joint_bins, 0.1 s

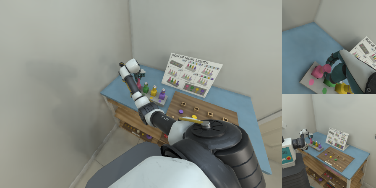R joints 40 5 71 -25 -87 50, 602 -349 150, 1 2 -100, 56 -83 -1, 26, tips 15 27 124, 24 67 125, 6 67 125, -10 42 56, -22 41 51. Torso joints 440. Base. Head -32 49. Camera 60 -44 680, 56 -34 -76, -52 -85 0

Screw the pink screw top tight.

140 126 105 120 118 161 27 128 128 128 128 128 128 128 128 128 128 128 128 128 128 128 128 128 128 128 128 128
